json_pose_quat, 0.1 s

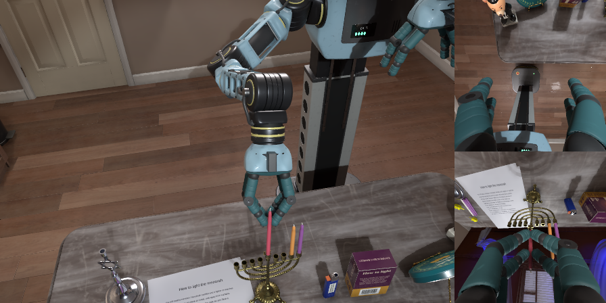R 648 -437 1078, 52 -12 -85, 10 99 -8, 0, tips 19 -6 130, 19 7 130, -19 10 132, -19 -9 132. L 432 -67 1223, 0 0 -100, 0 -100 0, 112, tips 19 66 131, 19 -66 131, -19 -66 131, -19 66 131. Camera 1060 -533 1609, -75 6 -66, 14 99 -7
{"right": {"position": [0.648, -0.437, 1.078], "rotation": [0.272, 0.037, 0.960, -0.052], "gripper": 0.000, "thumb": [0.019, -0.006, 0.130], "index": [0.019, 0.007, 0.130], "middle": [-0.019, 0.010, 0.132], "ring": [-0.019, -0.009, 0.132]}, "left": {"position": [0.432, -0.067, 1.223], "rotation": [0.001, -1.000, 0.000, 0.001], "gripper": 0.112, "thumb": [0.019, 0.066, 0.131], "index": [0.019, -0.066, 0.131], "middle": [-0.019, -0.066, 0.131], "ring": [-0.019, 0.066, 0.131]}}

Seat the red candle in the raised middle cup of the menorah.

{"right": {"position": [0.647, -0.437, 1.077], "thumb": [0.019, -0.003, 0.129], "index": [0.019, 0.004, 0.128], "middle": [-0.019, 0.004, 0.129], "ring": [-0.019, -0.003, 0.129]}}
